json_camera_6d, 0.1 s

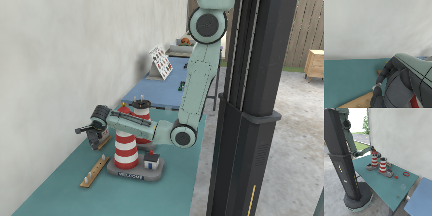R -330 187 1222, -4 89 46, -46 -42 78, 1, tips 22 40 129, 25 67 131, 8 53 78, -13 50 69. Base. Camera 810, 1 -91 -42
{"arm": {"position": [-0.330, 0.187, 1.222], "rotation": [-0.888, 0.173, -0.425, -0.457, -0.424, 0.782], "gripper": 0.001, "thumb": [0.022, 0.040, 0.129], "index": [0.025, 0.067, 0.131], "middle": [0.008, 0.053, 0.078], "ring": [-0.013, 0.050, 0.069]}, "base": [0.000, 0.000, 0.000]}

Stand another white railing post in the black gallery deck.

{"arm": {"position": [-0.326, 0.136, 1.234], "rotation": [-0.908, 0.163, -0.387, -0.418, -0.434, 0.798], "gripper": 0.000, "thumb": [0.023, 0.043, 0.127], "index": [0.026, 0.064, 0.130], "middle": [0.008, 0.053, 0.078], "ring": [-0.013, 0.050, 0.069]}, "base": [0.000, 0.000, 0.000]}
